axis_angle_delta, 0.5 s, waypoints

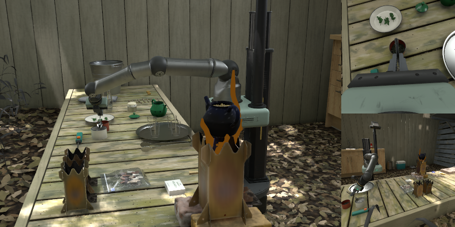R 712 -180 124, -11 -66 -74, -99 17 0, 6. Base. Camera 645 1833 679, -16 -95 -28, -99 17 -2

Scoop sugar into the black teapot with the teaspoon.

position: 0.1 1.3 -4.0; rotation: 0.99 -0.15 0.00 8.8; gripper: 0.0
base: 0.0 0.1 0.0
